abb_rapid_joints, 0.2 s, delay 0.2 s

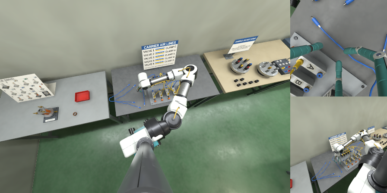R joints 92 59 -113 131 76 -72 79, 435 -221 119, 0 1 -100, 100 -9 0, 45, tips 0 -47 199, 17 10 199, -17 10 199. Torso joints 502. Base. Head -28 69. Camera 25 -36 1141, 32 -16 -93, -46 -89 0
MoveAbsJ [91.5,59.0,-113.5,130.8,75.6,-72.3,78.9], vmax, fine, tool0;
g_MoveTo 44.9;
Set_thumb [0.0,-46.9,199.1];
Set_index [17.4,9.9,199.4];
Set_middle [-16.6,10.3,199.2];
Set_torso [501.8];
Set_base [0.0,0.0,0.0];
Set_head [-27.6,68.8];

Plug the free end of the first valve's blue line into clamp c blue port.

MoveAbsJ [87.5,56.3,-115.4,132.1,72.1,-70.5,100.1], vmax, fine, tool0;
g_MoveTo 45.1;
Set_thumb [0.0,-47.0,199.0];
Set_index [17.5,9.9,199.4];
Set_middle [-16.2,10.6,199.3];
Set_torso [500.8];
